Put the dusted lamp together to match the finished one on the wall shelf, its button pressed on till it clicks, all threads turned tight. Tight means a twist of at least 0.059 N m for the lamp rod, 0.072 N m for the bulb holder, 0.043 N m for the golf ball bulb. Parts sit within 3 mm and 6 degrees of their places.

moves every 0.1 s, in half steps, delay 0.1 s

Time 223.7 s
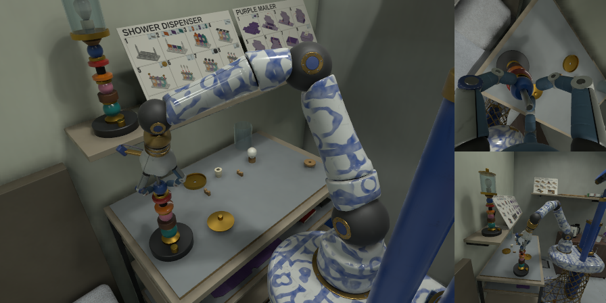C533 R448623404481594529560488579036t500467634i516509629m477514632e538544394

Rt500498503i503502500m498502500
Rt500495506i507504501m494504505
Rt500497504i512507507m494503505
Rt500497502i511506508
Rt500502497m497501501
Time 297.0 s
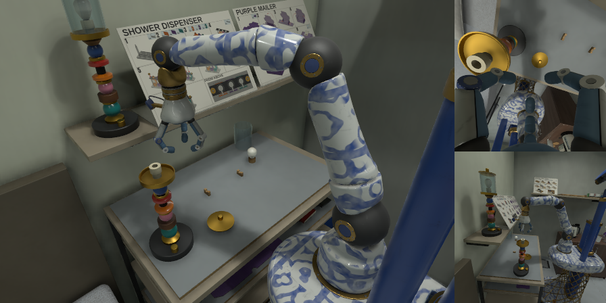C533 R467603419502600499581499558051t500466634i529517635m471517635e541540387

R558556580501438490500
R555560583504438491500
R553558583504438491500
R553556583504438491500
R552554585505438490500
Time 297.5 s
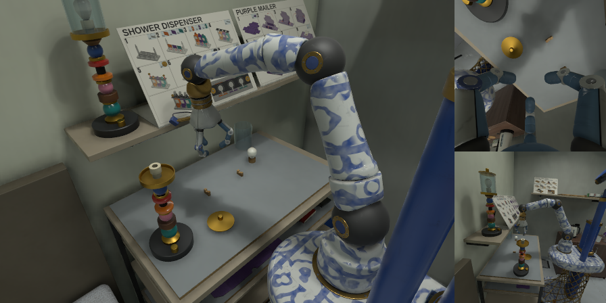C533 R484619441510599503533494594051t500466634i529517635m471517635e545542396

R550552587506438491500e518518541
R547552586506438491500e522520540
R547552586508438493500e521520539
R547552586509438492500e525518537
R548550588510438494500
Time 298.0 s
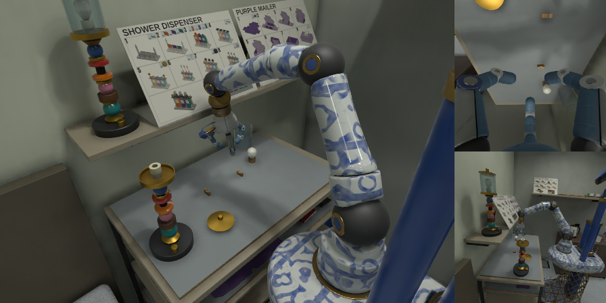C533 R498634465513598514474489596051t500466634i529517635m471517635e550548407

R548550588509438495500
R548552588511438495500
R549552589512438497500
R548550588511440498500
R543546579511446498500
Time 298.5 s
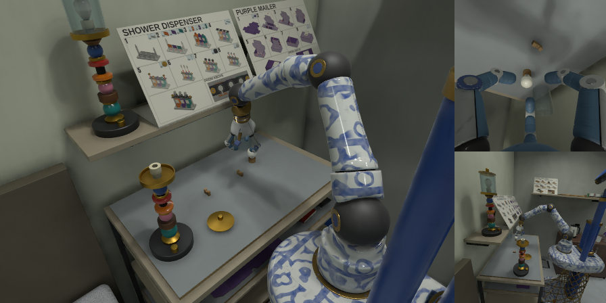C533 R511649490505596528424485563051t500466634i529517635m471517635e559555418

R535540570512456500500e546542538
R520532549507472500500e532536530
R507524531503488501500
R499512514503496501500
hold
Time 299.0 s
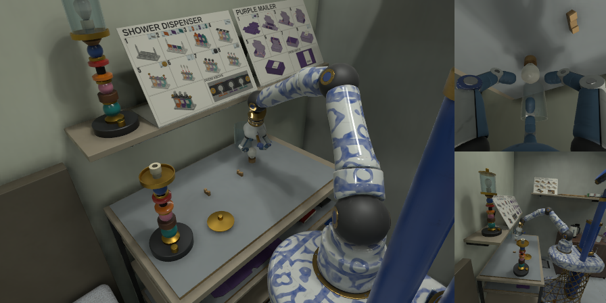C533 R519659506495594533407483533051t500466634i529517635m471517635e568565427

hold
hold
R498512504
R497526507
R496536509
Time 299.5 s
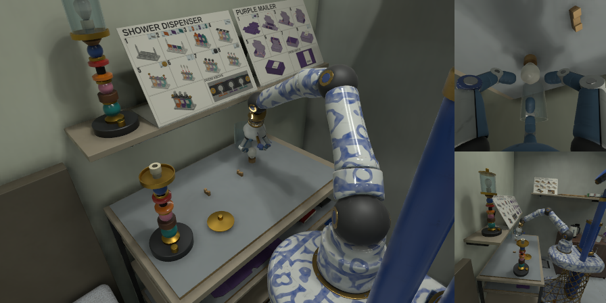C533 R519661507495594534407483533051t500466634i529517635m471517635e568566428

R497540511
R497536511
R499528510
R500514504
hold
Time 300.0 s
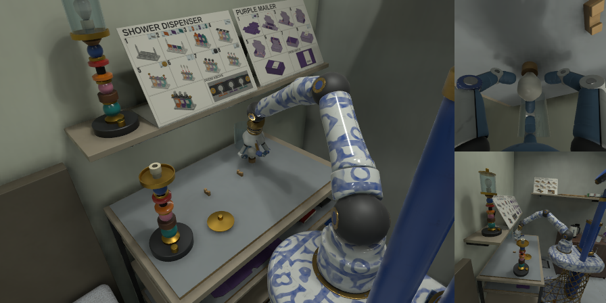C533 R518670510495594534407483533051t500466634i529517635m471517635e565572432

R500498500
Rt500503498i498499498m502499498
Rt500509498i493496498m507496498
Rt500512498i490494498m510494498
Ri491495499m509495499
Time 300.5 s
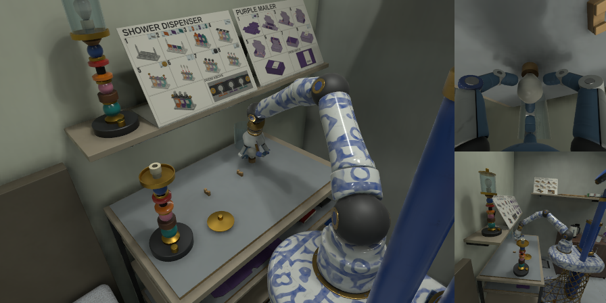C533 R518671510495594534407483533041t500472633i525515633m475514633e565572432

Rt500501500i499499499m501500499
Rt500505498i497498497m503498497
Rt500508497i494496496m506496496
Rt500507497
hold
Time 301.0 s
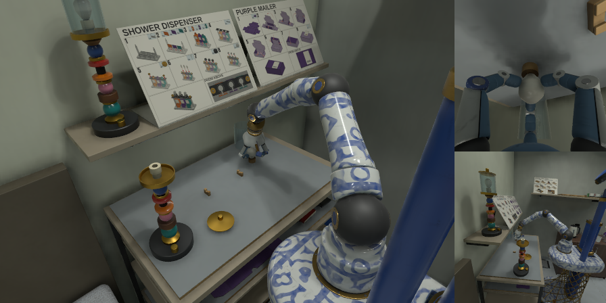C533 R518671510495594534407483533035t500477633i523514633m477514632e565572432

hold
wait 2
R500484500
R498466497
R489452481
R478444460
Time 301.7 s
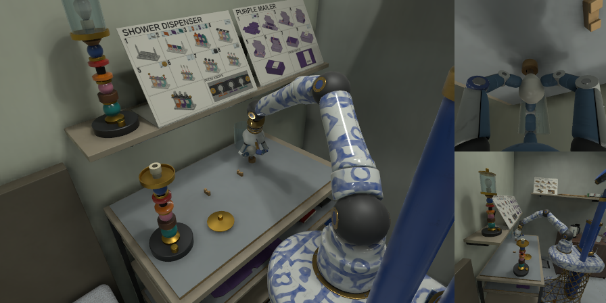C533 R518667510495594534407483533035t500477633i523514633m477514632e566570431

R464438433
R454436413499500503500e493438446
R447434406e493440441
R446434404i493497496e486442438
R446434404498502501500e483448438
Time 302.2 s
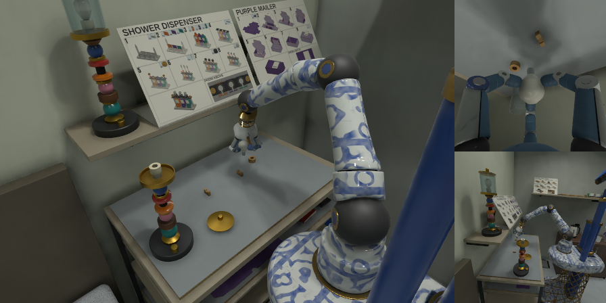C533 R508650491493593535407481532035t500477633i523514633m477514632e563555418

R446434404
R446434404498500501500i494496497
R445434405
R445434405
R443434406498500501500
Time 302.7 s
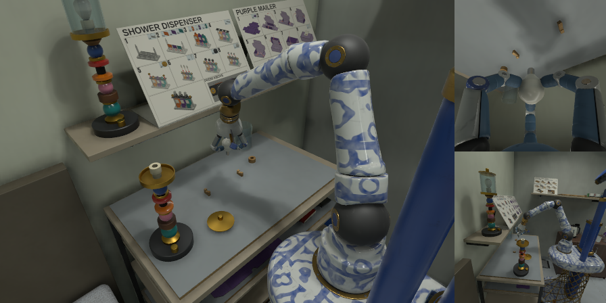C533 R493632465493593536408480533035t500477633i522514632m477514632e558541399

R441434407
R441432410e489486462
R440428412497500502500
R440426412
R437428412
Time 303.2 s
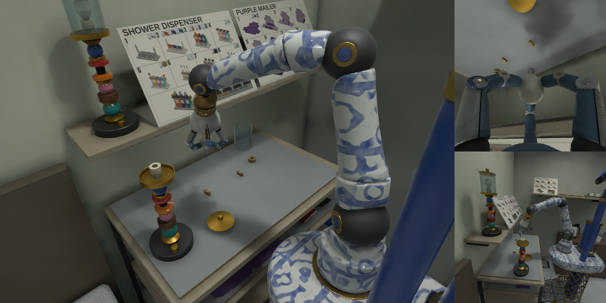C533 R477613440492593535408479533035t500477633i522514632m477514632e555536386

R435430416t500506497i495497498m506497498
R432434415497498499500
R434442414
R440456420
R450472432e456516508
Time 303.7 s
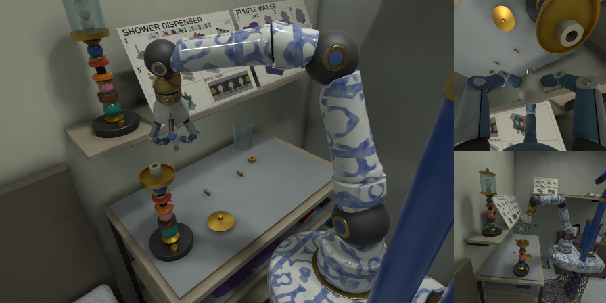C533 R459594416492594534408480532035t500477633i523514633m477514633e545537384

R466492455e469512507
R482508478e486508504
R492508491499498503500
R498504497
hold
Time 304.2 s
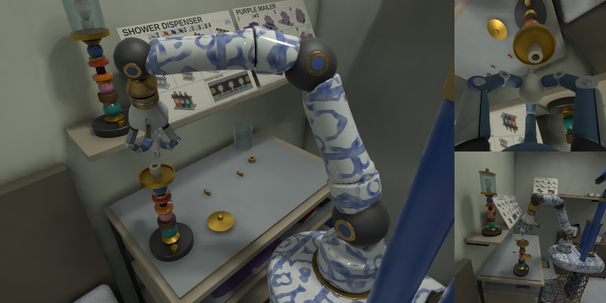C533 R451592405491594534407479532035t500477633i523514633m477514633e538540385

hold
R495502491497500499500
R491506482496500498500
R492512484
R494514490
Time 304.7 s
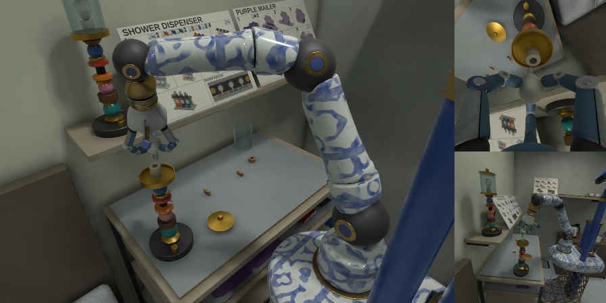C533 R450593403491594532407480532035t500477633i523514633m477514633e536541385

hold
R500502500
hold
hold
hold
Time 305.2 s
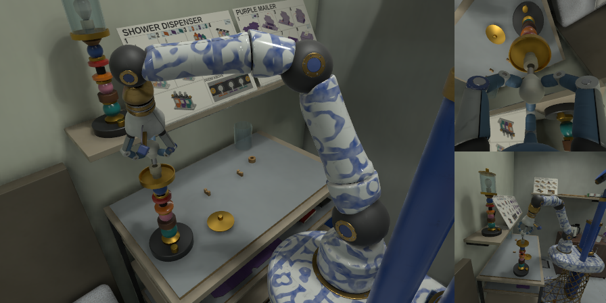C533 R449595402491594532407481532035t500477633i523514633m477514633e536541385

R500504500
R500508500
R500508500
R500508500
R500508500
R500510500
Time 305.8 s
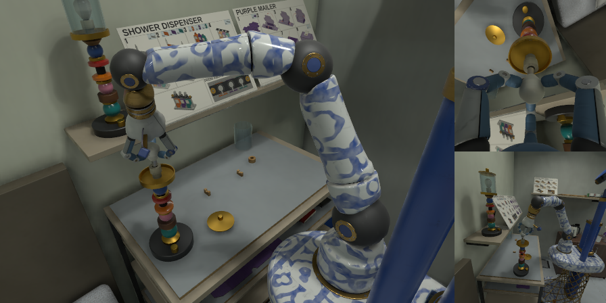C533 R449597401491594532407481532035t500477633i523514633m477515633e536541385

R501510502i494497498m507496496
R503508501
R500508500
R499498503m505496497
hold
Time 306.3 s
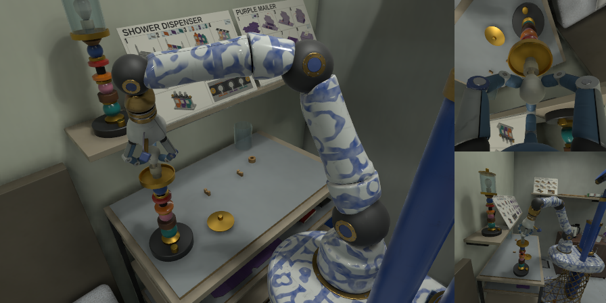C533 R449599401491594532407480532035t500478632i523515633m478515632e536541385

hold
R501498502
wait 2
Rt500503498i496498498m503497498
Rt500501500i499500500m501499500
Rt500499500i501500500m499500500
Rt500499500i501501500m499501500
Rt500498500i501501500m498501500
Rt500497500i502501500m498501500
Rt500492502i505503502m495502503
Rt500493501m496501501
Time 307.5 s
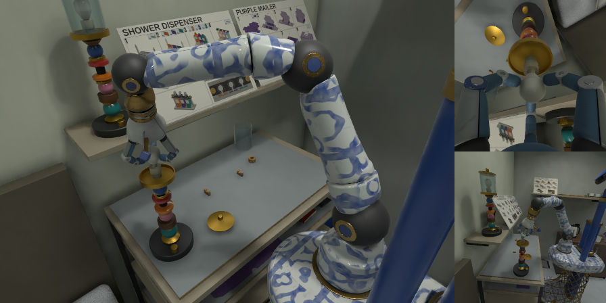C533 R449599402491594532407481532042t500474633i526516634m475516633e536541385

Ri502500500
Rt500498500
R500500500495500499500i499499499
R498500501484500496500
R497500502474500492500
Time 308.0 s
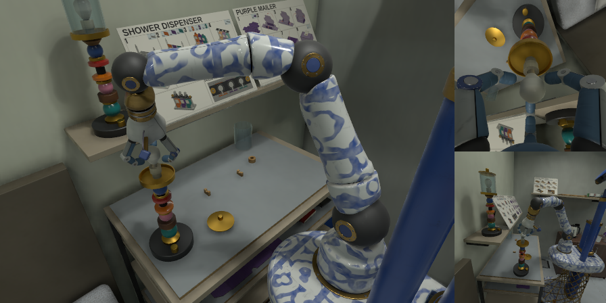C533 R449599401492595529407482533050t500467634i529517634m472517634e536541386

R497500502471500492500
R498502501471500492500
R498502501471500492500
R498502501475500494500
hold
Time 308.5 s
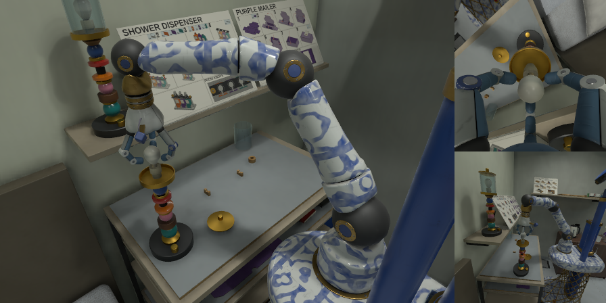C533 R448599401499600503406499535050t500467634i529517634m472517634e530547394

R500500500497500499500
hold
hold
R500498500500456500500t500501500i499499500m501499500
R501498497500410500500t500503499i496497498m504497498
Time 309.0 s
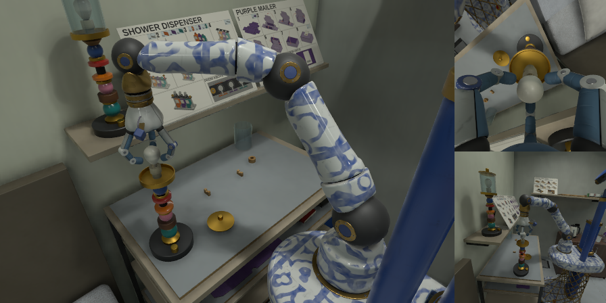C533 R448599401500600499405500531050t500467634i529517634m472517634e529549396

R500500500502396499500t500502498i498499498m501499499e497516523
R500500500502394499500t500501499i498499499m502499499
R500500500500394500500i501500500m499501500
R501500497500396500500
R501500497499396498500e495518522
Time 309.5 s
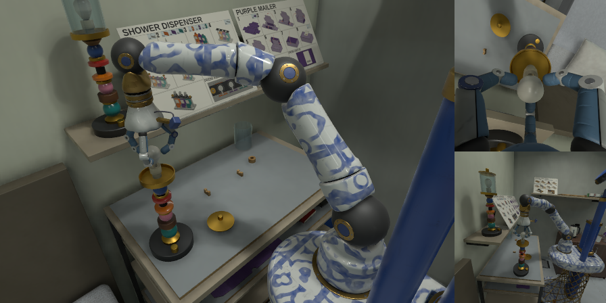C533 R448599401500600500423500437045t500469633i527515633m474516633e528552401

R502500499501394497500
R501502502500394500500
R502500499500394500500e496520521
R502498499500396500500
R500500500500396500500
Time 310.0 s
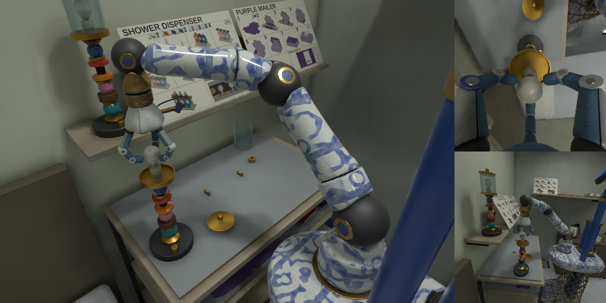C533 R449599400500600500513500401046t500469633i527515633m473516633e527557406

R500500500500396500500
R501500502502396499500
R501500502502396499500
R502500499500402500500
R502500499500440500500
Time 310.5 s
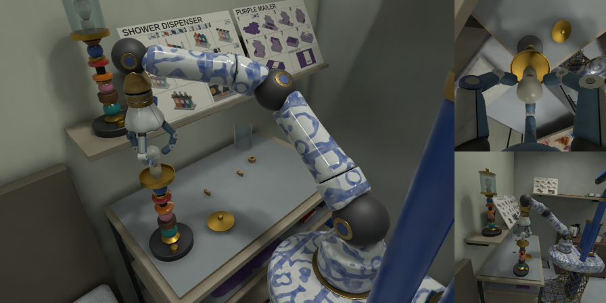C533 R449599401500600501591500458046t500469633i527515633m473516633e526561410

R500500500500480500500
hold
Rt500501500i497499500m502498500
Rt500507500i495498500m504497500
Rt500509500m504497500
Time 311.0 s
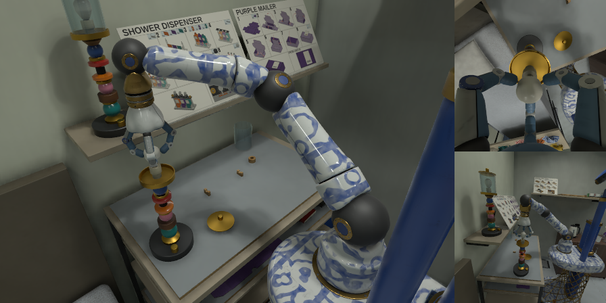C533 R449599401500600500597500475044t500470633i526515633m474515633e525562411

Rt500506500i495497500m504498500
Rt500499499i496497500m504498500
Rt500501498i498499499m502499499
Rt500504497i496498497m504498497
Rt500507497i494497496m506497496
hold
Rt500505498
R500498500500506500500
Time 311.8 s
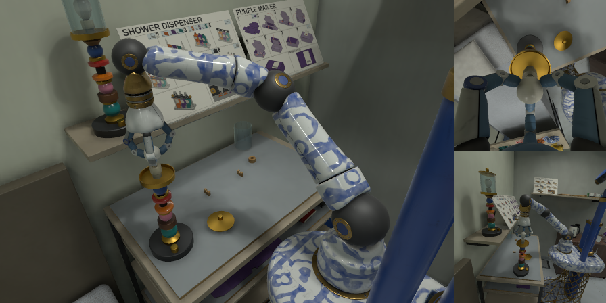C533 R449599401500600500597500474035t500474632i522512632m478513632e525562411

R502498499500542500500
R502498499501582502500
R502498499501598502500
R500498500498600501500
R500498500498600501500
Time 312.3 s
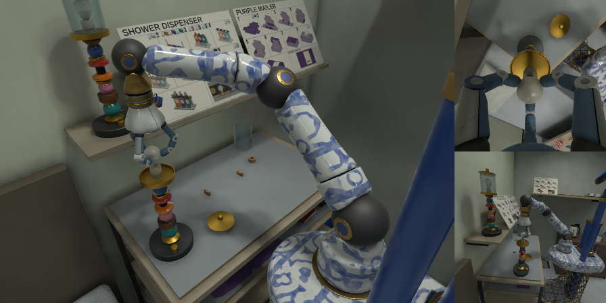C533 R449599401500600501571501430035t500474633i522512632m478513632e527559408

R500498500500600500500e502486485
R499498498500600500500
R500498500500600500500
R500498500500600500500i494496497m505496497
R500498500500600500500
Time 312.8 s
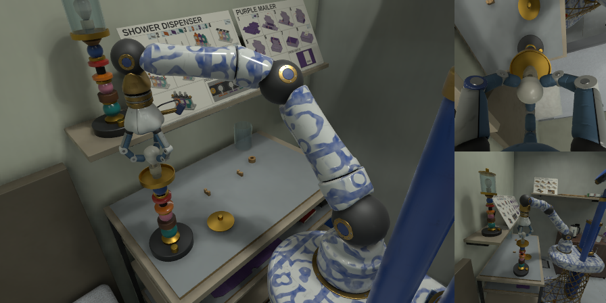C533 R449599401501600500483500401035t500474633i522513632m478513632e528554403

R500498500500600500500e502488485
R500498500501600502500
R498498501501600502500
R500498500498600501500
R501498502498602501500
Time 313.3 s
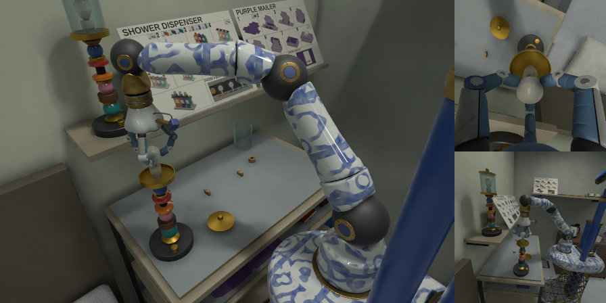C533 R448599401501600500409501458035t500474633i522512632m478513632e528550398

R501498502500602500500e501492486
R501498502500600500500
R501498502501600502500
R501498502501600502500
R501498502500600500500
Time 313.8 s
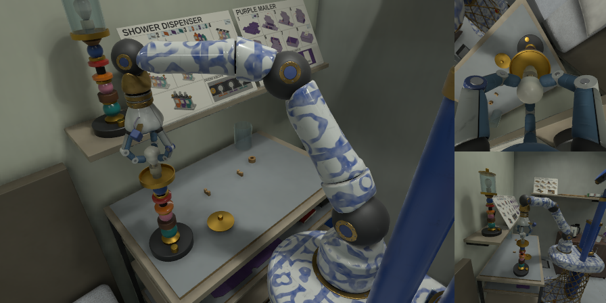C533 R448600401500600500414500551035t500474633i522512632m478513632e529547393

R501498502500600500500m504495497
R501498502501600502500e503494489
R503498501501600502500
R503498501498600501500
R503498501500600500500
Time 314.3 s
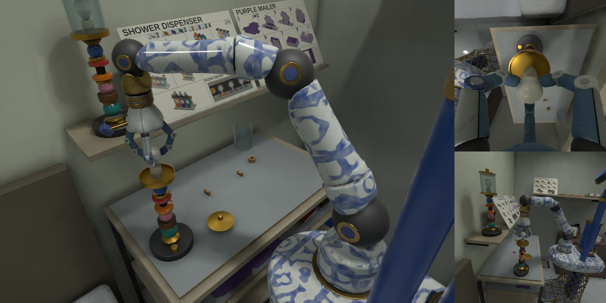C533 R448600401500600500493500600035t500474633i522512632m477512632e529545388

R503498501500600500500
R503498501501600502500
R503498501501600502500
R502498499500600500500
R502498499500594500500
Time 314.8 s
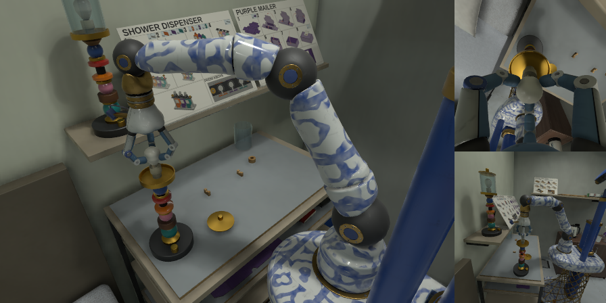C533 R449600401499600500578501563035t500474633i522512632m477511632e528543383

R502498499500558500500
hold
R501498502500502500500
hold
R502498499
hold
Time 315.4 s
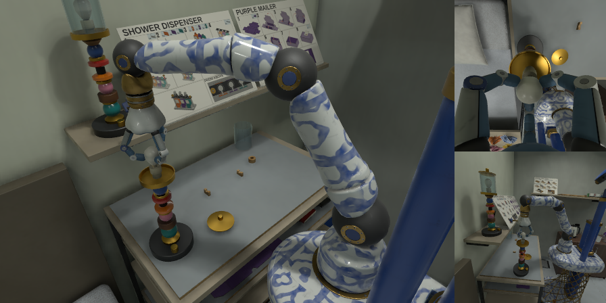C533 R449600401500600500598500522035t500474633i521512632m477511632e528543382

Rt500502499i498498498m503498499
Rt500501500i499500500m501500500
Rt500499500i501500500m499500500
Rt500498500i501501500m498501500
Ri502501500
Rt500497500i502502500m497502500
Rt500497500i503502500
Ri503502500
Rm499501500
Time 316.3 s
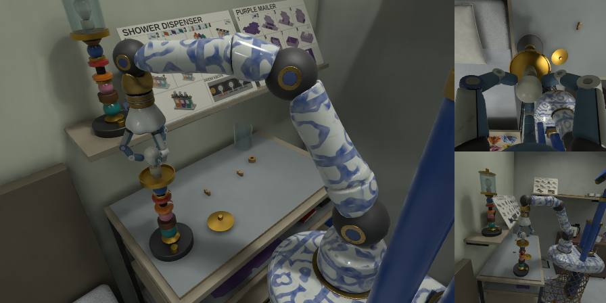C533 R449600401500600500598500522044t500469633i525514633m473514633e528543381

Rm500501500
R500500500500476500500m500502500e502504511
R499500503500434500500
R499500503500406500500m500501500
R500500500500396500500
R500500500500396500500
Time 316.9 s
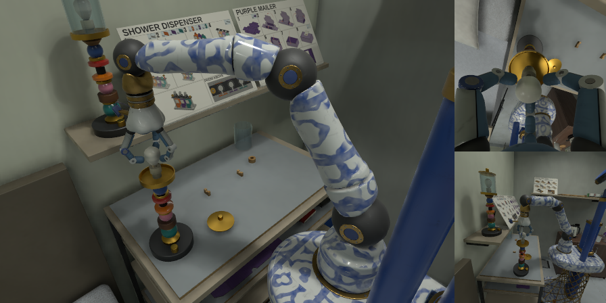C533 R449600401499600500579501561046t500468633i527515633m473516633e528544384

R498500501500396500500
R498500501500396500500
R500498500500396500500e502508522
R500498500500396500500
R499500503500396500500
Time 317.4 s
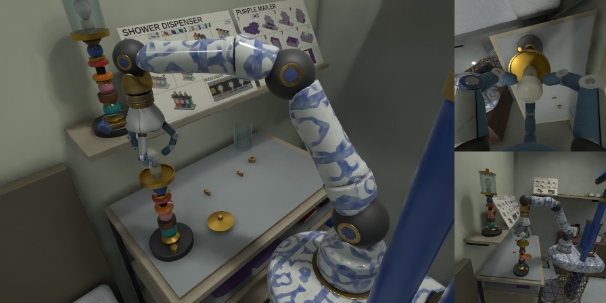C533 R449600401500600500491500600046t500468633i527515633m473516633e529545388

R499500498500396500500
R499500498502398499500
R500500500502398499500e497512523
R499500498499396498500
R500500500499396498500
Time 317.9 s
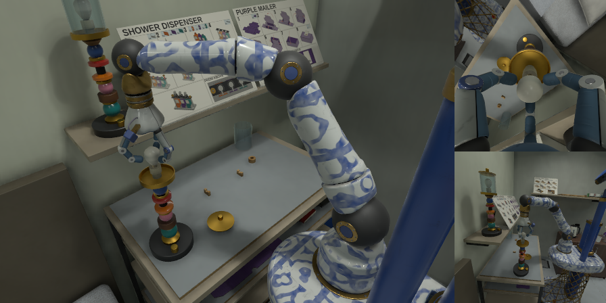C533 R448600401500600500411500547046t500468633i527515633m473516633e529548393

R500500500500396500500
R502500499500396500500
R502500499502398499500
R501500497502398499500e496514524
R501500497500396500500
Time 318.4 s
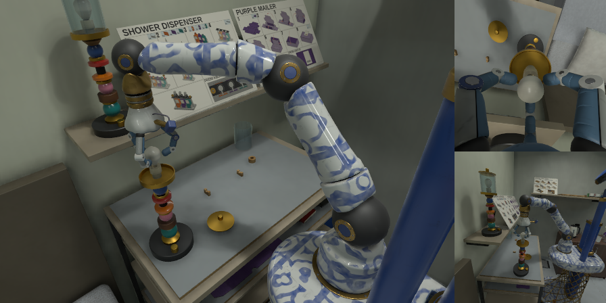C533 R448600401500600500413500451046t500468633i527515633m473516633e529550398

R501502502499396498500
R500500500501396497500
R500500500500396500500
R502500499500396500500e498518524
R503498501500396500500
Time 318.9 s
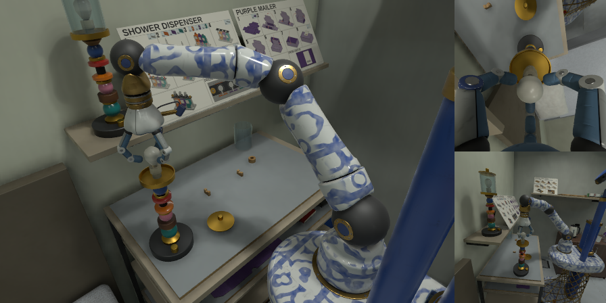C533 R448600401501600500495500400046t500468633i527515633m473516633e528554404

R501500502500398500500
R500500500500398500500
R502500499502396499500e493522519
R500500500500420500500
R501500502500464500500
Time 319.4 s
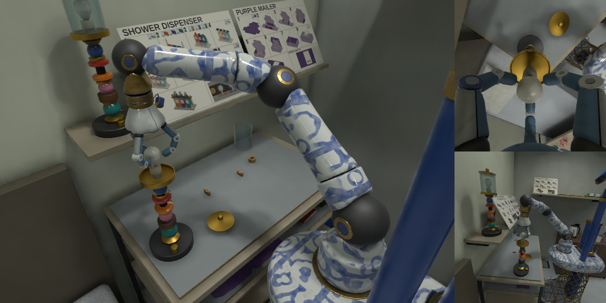C533 R449600401500600501581500442046t500468633i527515633m473516633e526560410

R500500500500492500500
hold
R500500500t500505500i495497500m504497500
Rt500510500
Rt500509499i495497500m504498500
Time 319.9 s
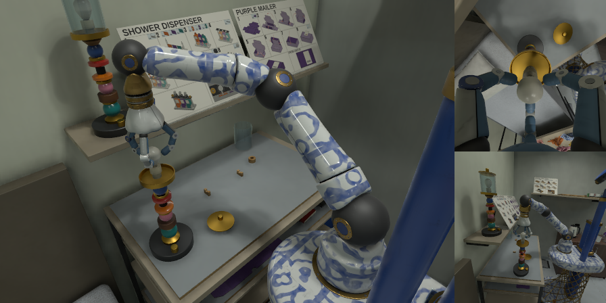C533 R449600401500600500590500456044t500469633i526515633m474515633e526561410

Rt500500499i495498500m505498500
Rt500501498i498499499m502499499
Rt500503498i496497497m504497498
Rt500506497i493496495m506496496
hold
Ri494497497
hold
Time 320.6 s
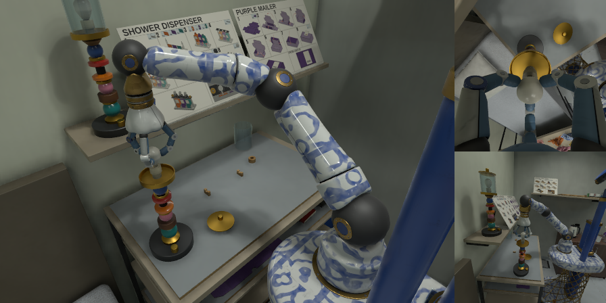C533 R449600401500600500590500455035t500474632i522512632m477513632e526561410

R500498500500522500500t500505498
R500500500500564500500
R502500499500592500500
R501498497500600500500e504484484
R499498498500600500500
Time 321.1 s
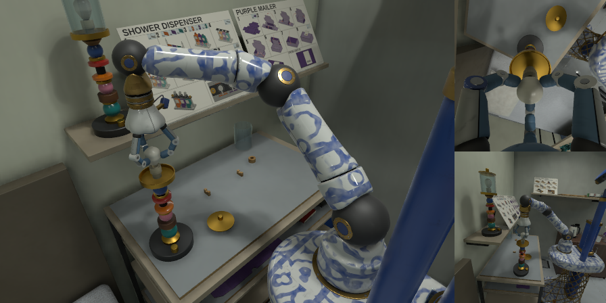C533 R449600401500600500556500417035t500475633i522512632m477513632e527558408

R500500500500600500500
R500500500500600500500
R498498501500600500500
R498498501500600500500e502488485
R500500500500600500500
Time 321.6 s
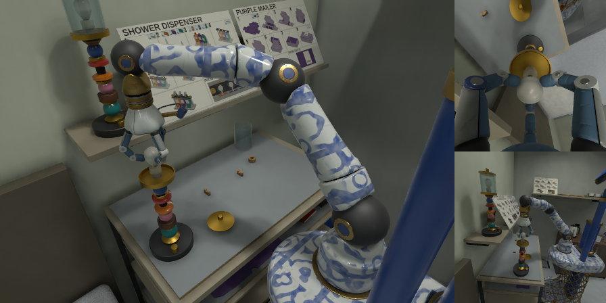C533 R448600401501600500463500407035t500475633i522512632m478513632e528553402

R498500501500600500500
R498498501501600502500
R498498501501600502500e504490484
R499500503500600500500
R499500503498600501500
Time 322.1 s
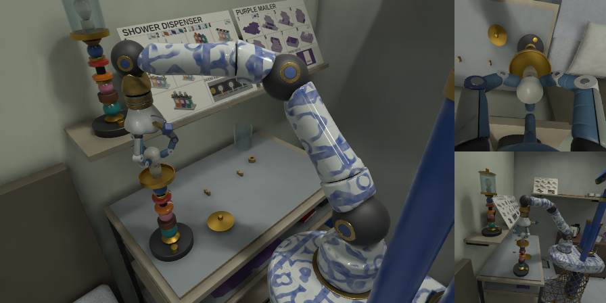C533 R448600401501600500403501477035t500475633i522512632m478513632e528550398

R501500502498600501500
R501498502500600500500
R499498503500600500500
R501498502500600500500e502494487
R501500502500600500500
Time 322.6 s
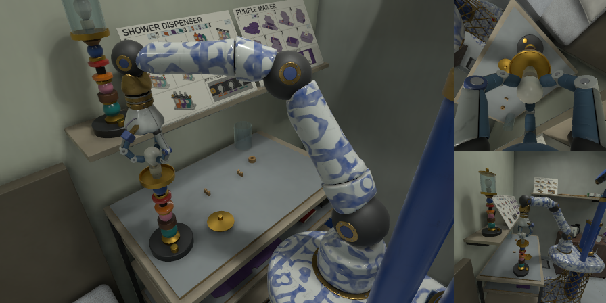C533 R448600401500600499426501567035t500475633i522512632m478513632e528547392

R501500502501600502500
R501498502501600502500
R502498503500600500500
R501498502500600500500i494496496m505496497
R503498501500600500500
